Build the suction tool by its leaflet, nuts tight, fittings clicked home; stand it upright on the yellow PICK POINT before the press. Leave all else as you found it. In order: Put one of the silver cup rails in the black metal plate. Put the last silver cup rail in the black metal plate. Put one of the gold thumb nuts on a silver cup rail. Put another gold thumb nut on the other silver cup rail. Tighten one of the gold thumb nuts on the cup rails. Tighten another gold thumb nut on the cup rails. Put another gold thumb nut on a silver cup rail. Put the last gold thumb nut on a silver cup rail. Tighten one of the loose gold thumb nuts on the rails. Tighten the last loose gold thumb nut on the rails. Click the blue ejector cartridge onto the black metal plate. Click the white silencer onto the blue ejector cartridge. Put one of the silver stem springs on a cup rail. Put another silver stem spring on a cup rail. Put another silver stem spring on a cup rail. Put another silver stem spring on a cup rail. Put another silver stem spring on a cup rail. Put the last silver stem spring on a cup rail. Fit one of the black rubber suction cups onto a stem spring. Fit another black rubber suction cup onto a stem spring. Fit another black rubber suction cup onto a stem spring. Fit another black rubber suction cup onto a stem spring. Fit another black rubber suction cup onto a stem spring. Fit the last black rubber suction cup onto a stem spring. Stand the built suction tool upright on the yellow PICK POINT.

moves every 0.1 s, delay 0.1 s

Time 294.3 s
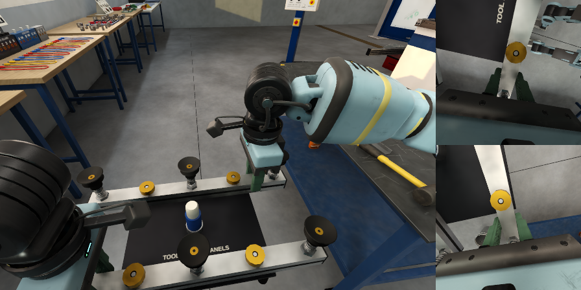C539 R517584323500600499485501599030e591538301 L456584274500600500514500401030e380539264 E491539

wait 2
R499504499 L500504499
R499513500 L499513500
R498521501 L498521500
R498524501 L498524501
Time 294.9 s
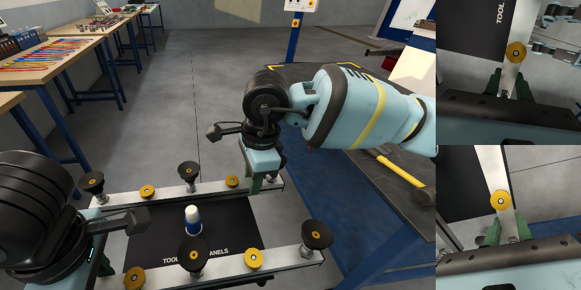C539 R517588323500600499485501599030e591540301 L456588274500600500515500401030e379541264 E491539

R498525501 L498525500500499500500
R498522500 L499522500
R498516500500500500500 L499516500
R499510500 L499510499
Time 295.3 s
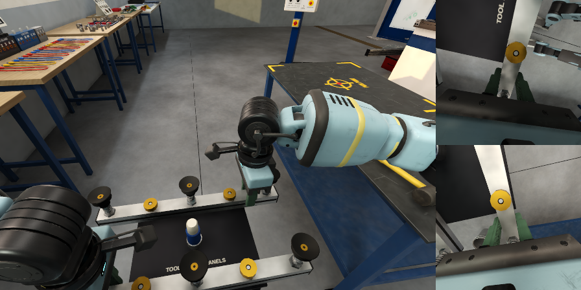C539 R516600324500600499485501599030e591546301 L455600274500600500515500401030e378549262 E491539

R500502499 L500503499
L500498499
R500495499500500500500
hold
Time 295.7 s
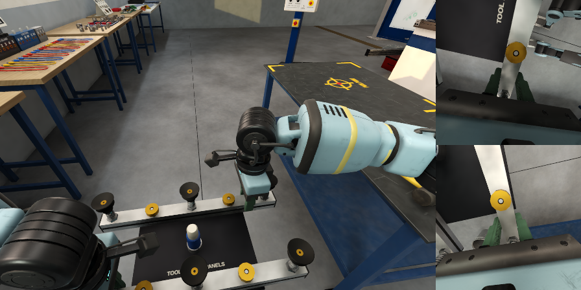C539 R515604324500600499485501599030e590548301 L455604275500600500515500401030e378551262 E491539

B501500500
B508500500
B522500500
B537500500
B549500500
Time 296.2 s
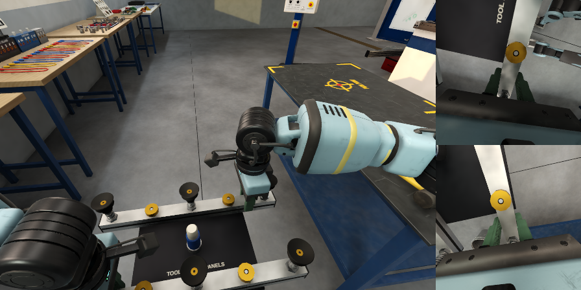C539 R515604324500600500485500599030e590548303 L455604275500600501515501401030e378551263 E491539

B556500500
B557500500
B554500500
B546500500
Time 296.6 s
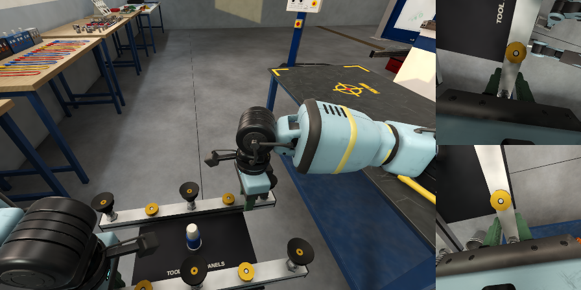C539 R515604324500600499485501599030e590548301 L455604275500600500515500401030e378551261 E491539

B534500500
B519500500
B508500500
B512500500
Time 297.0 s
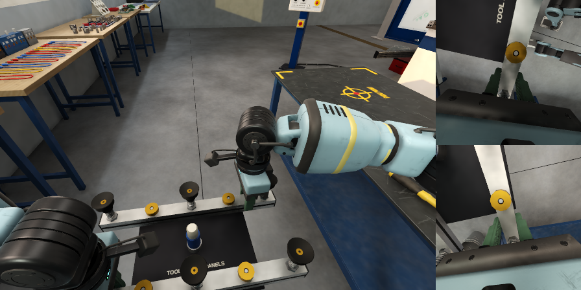C540 R515605324500600499485501599030e590548300 L455604274500600500515500401030e378551260 E491539

B526500500
B542500500
B553500500
B558500500
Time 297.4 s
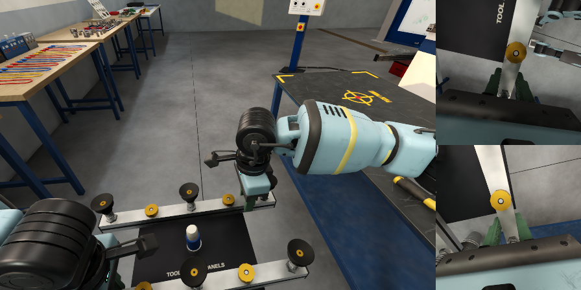C539 R515604324500600499485501599030e590548305 L455604275500600500515500401030e378551265 E491539

B557500500
B551500500
B541500500
B527500500
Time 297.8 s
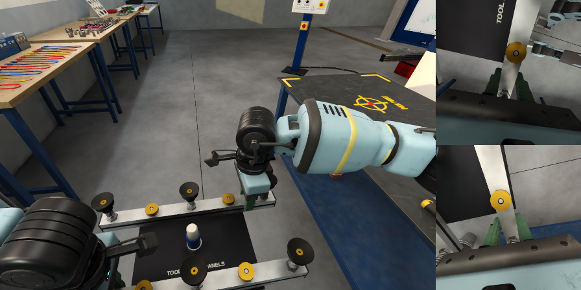C539 R515604324500600499485501599030e590548301 L455604275500600500515500401030e378551261 E491539

B512500500
B509500500
B519500500
B535500500
